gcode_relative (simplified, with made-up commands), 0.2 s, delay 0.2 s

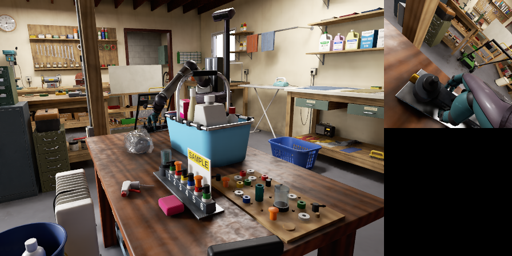R 639 -30 31, 0 0 -100, -27 -96 0, 52, tips 15 13 124, 24 81 125, 6 80 126, -10 40 66, -21 39 59. Base. Camera 1846 1335 435, -75 -62 -22, -63 77 -3

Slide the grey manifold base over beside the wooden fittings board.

G91 G1 X1.0 Y0.8 Z0.2 A0.0 B0.0 C0.0 S40.5
M100 (thumb) 0.0 1.0 0.0
M100 (index) 0.0 -1.2 0.0
M100 (middle) 0.0 -2.3 0.0
